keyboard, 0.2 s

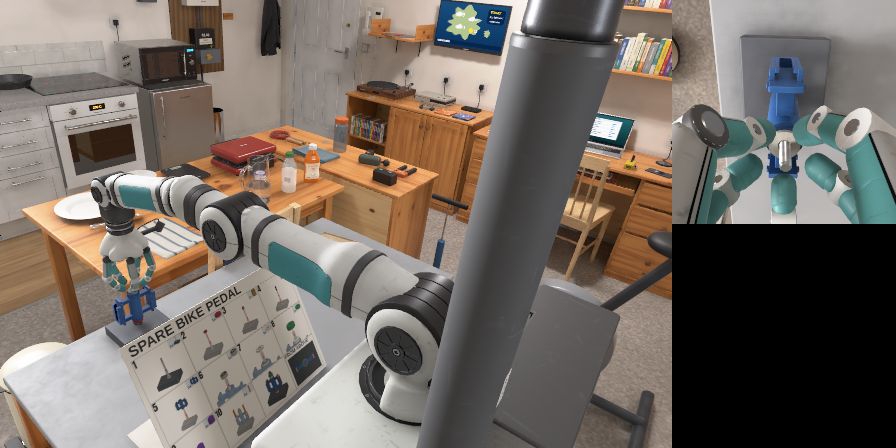R -458 701 931, 2 100 0, -2 1 -100, 30, tips 0 -23 146, 22 -7 147, 13 18 147, -14 19 147, -22 -7 147. Base. Camera 1721, 3 47 88, 100 -7 0

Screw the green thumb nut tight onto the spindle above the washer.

> d1 r15 x1
